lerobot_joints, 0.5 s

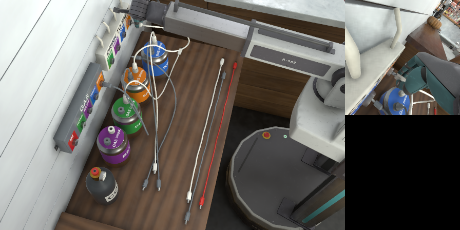R joints -15 94 263 -36 -81 87, 853 101 1062, 15 5 -99, 38 -92 1, 11, tips 15 34 122, 23 61 122, 6 60 122, -8 28 65, -17 31 56. Torso joints 709. Base. Camera 177 926 2155, 26 -42 -87, -85 -53 0
{"j1.pos": -14.6, "j2.pos": 93.7, "j3.pos": 262.8, "j4.pos": -36.3, "j5.pos": -81.1, "j6.pos": 86.8, "grip.pos": 12, "thumb_x.pos": 15.4, "thumb_y.pos": 34.0, "thumb_z.pos": 121.6, "index_x.pos": 22.7, "index_y.pos": 60.6, "index_z.pos": 122.4, "middle_x.pos": 5.7, "middle_y.pos": 60.1, "middle_z.pos": 122.2, "ring_x.pos": -8.0, "ring_y.pos": 28.4, "ring_z.pos": 64.6, "little_x.pos": -16.9, "little_y.pos": 31.2, "little_z.pos": 56.4, "t1.pos": 708.5, "forward.pos": 0.0, "left.pos": 0.0, "turn_left.pos": 0.0}

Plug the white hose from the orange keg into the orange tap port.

{"j1.pos": -14.6, "j2.pos": 93.6, "j3.pos": 266.8, "j4.pos": -36.3, "j5.pos": -81.0, "j6.pos": 86.8, "grip.pos": 0, "thumb_x.pos": 18.9, "thumb_y.pos": 54.8, "thumb_z.pos": 112.6, "index_x.pos": 21.0, "index_y.pos": 49.0, "index_z.pos": 119.3, "middle_x.pos": 5.8, "middle_y.pos": 49.0, "middle_z.pos": 117.4, "ring_x.pos": -8.1, "ring_y.pos": 28.5, "ring_z.pos": 63.2, "little_x.pos": -16.5, "little_y.pos": 31.2, "little_z.pos": 57.0, "t1.pos": 708.5, "forward.pos": -0.1, "left.pos": 0.0, "turn_left.pos": 0.0}
